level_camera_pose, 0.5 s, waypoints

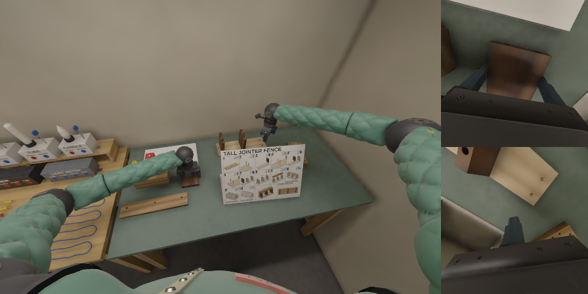R 273 719 716, 0 100 0, 55 0 83, 0. L -181 846 529, -1 100 0, 99 0 17, 100. Base. Camera 859, 0 74 67, 100 0 0
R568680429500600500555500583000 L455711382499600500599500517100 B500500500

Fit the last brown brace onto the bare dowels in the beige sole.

R567677428493600497562506578012 L455704383499600500599501517090
